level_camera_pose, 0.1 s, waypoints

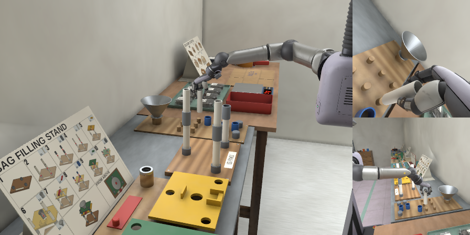R 105 479 1470, -1 100 0, -96 -1 28, 19, tips 13 21 104, 20 53 106, 5 52 105, -8 34 51. Base. Camera 617, 0 37 93, 100 1 0
R526620618499600500404499528019t500500500i500500500m500500500r500500500 B500500500

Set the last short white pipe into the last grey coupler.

R531602605500600500404500529004t500513497i499493498m500495498r500501497
